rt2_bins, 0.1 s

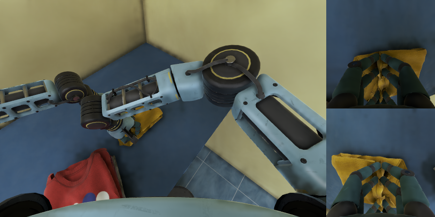R 355 122 34, 22 -20 -96, -71 64 -29, 0, tips 18 -7 131, 19 9 131, -19 6 131, -19 -11 131. L 436 213 34, 21 -20 -96, 71 -64 29, 0, tips 18 7 132, 19 -9 132, -19 -9 131, -19 8 130. Base. Head 0 56. Camera 124 2 537, 56 0 -83, 0 -100 0

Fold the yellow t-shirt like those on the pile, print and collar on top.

0 128 128 128 128 128 128 255 128 118 134 128 140 137 128 140 137 128 117 137 128 128 128 128 128 128 254 128 139 134 128 116 138 128 116 137 128 139 137 128 128 128 128 128
